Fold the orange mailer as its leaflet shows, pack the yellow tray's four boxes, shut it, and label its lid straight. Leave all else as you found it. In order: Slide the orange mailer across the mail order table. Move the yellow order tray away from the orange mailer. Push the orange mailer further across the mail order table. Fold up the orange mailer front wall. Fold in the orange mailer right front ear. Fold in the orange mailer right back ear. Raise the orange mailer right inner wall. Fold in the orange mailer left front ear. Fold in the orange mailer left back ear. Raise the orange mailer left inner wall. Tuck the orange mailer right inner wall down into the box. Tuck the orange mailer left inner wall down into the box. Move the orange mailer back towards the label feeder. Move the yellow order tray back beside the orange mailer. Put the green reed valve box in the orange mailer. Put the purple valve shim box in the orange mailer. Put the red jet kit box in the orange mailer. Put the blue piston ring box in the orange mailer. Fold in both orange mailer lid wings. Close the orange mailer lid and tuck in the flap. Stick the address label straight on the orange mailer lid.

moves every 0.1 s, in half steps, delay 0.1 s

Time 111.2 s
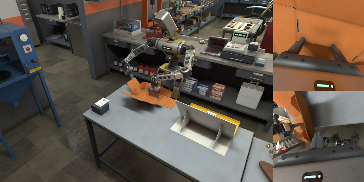C534 R486755671541570442441569541000e488719770 L537774618499600500418500558090e603696599

R558468537526496519500
R552444496526496519509e466488466 L506520500501502499480
R539442463524498519500e466530418 L504510496501500499500
R530450446521498516509e471544384 L501496490501498499460e500490497
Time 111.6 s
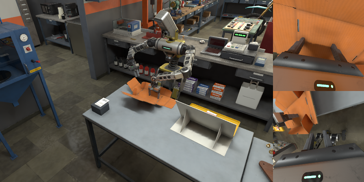C534 R498747676531585457430551551030e484711773 L537773618500600500418500558075e603696599

R525464428520496513500 L508492483503498503465
R524480414520496513508 L522492482506500508460
R522494404521496516500 L533498479508500512465
R522506401521496519518e493482350 L536500476509500514500
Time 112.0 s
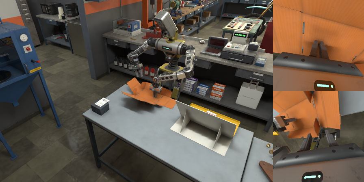C534 R504740660522593472424534556047e479720743 L540772614496600503418495557000e608694598

R524522408521496519500e497466370 L526500483508500510500
R527542417522498517520e509466386 L511500494
R531562431521498516500e527482403
R530578443521496516505 L500500500500500500500
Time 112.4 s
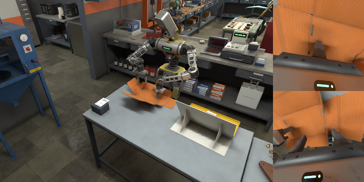C534 R509745642510599487420516558085e479715713 L545772611490599507418488556000e618694596

R526590459515496513500
R520598472509498508500
R511596485 L514482497500498506500
R504586496 L538452494501498514500
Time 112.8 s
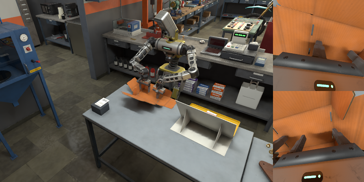C534 R515766632500600501418499557090e489717699 L545772612490599507418487556000e618694596

R501558501 L556434492500496521500
R501524501 L565436494500496524500
L573456497501496523500
L582480502502496521500
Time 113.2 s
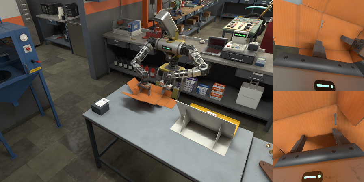C534 R515774632500600500418500557090e491720700 L558758610473596506420474554000e638688595

L588496507502496521500
L587504512502496521500
L580518522500496521500
L567534537500494521500
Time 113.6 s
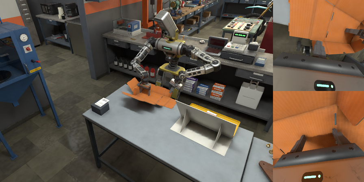C534 R515774632500600500418500557090e491720700 L575757612459591506423462552000e666684606

L550546549501494523500
L541552553502496521500
L529540545502498515500
L512518522
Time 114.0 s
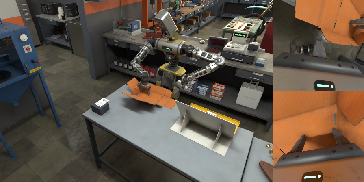C534 R515774632500600500418500557090e491720700 L589767624443582504429449548000e679681616

hold
hold
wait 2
L498502496
L497502494
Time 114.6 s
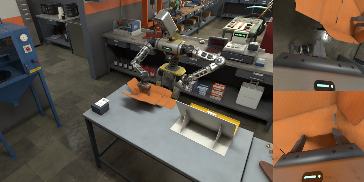C534 R515774632500600500418500557090e491720700 L589768625442581504430447548000e679681617

hold
hold
hold
L475504501
